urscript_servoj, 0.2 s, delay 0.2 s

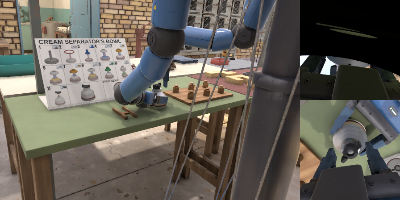R joints -34 7 88 0 -95 -128, 411 4 100, 0 0 -100, 31 95 0, 64. L joints -2 -2 54 90 -63 56, 410 7 40, 33 -90 -28, 94 35 0, 88. Torso joints 845. Base. Camera -408 623 379, 77 -55 -33, -56 -82 6
servoj([-0.5858, 0.1148, 1.5405, 0.0006, -1.6573, -2.2367]) # right
rq_move(82) # right
servoj([-0.0319, -0.0273, 0.9444, 1.5682, -1.0959, 0.9741]) # left
rq_move(15) # left
set_torso([0.845])
set_base([0.000, 0.000, 0.0000])

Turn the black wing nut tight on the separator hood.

servoj([-0.5858, 0.1181, 1.5367, -0.0008, -1.6567, -2.9194]) # right
servoj([-0.0349, -0.0253, 0.9383, 1.5644, -1.0872, 0.9726]) # left
rq_move(47) # left
